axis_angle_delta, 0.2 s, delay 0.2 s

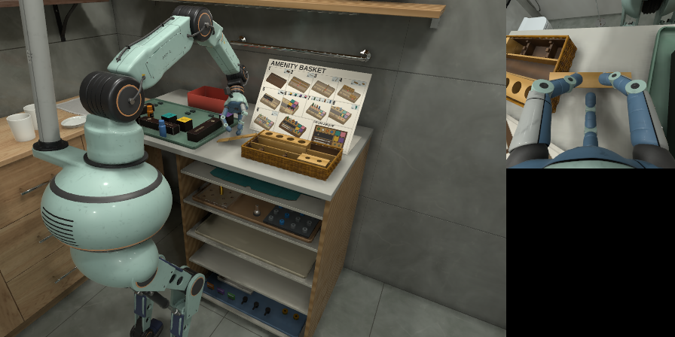R 415 -106 882, -69 -39 -61, 12 77 -62, 30, tips 0 -23 147, 20 11 147, -20 11 147. Base. Camera -613 -718 1390, 77 40 -50, 47 -88 2

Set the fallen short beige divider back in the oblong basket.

position: 0.0 -0.1 -0.3; rotation: 0.33 -0.94 -0.04 0.1; gripper: 3.0; thumb: 0.0 0.0 0.0; index: 0.0 0.0 0.0; middle: 0.0 0.0 0.1
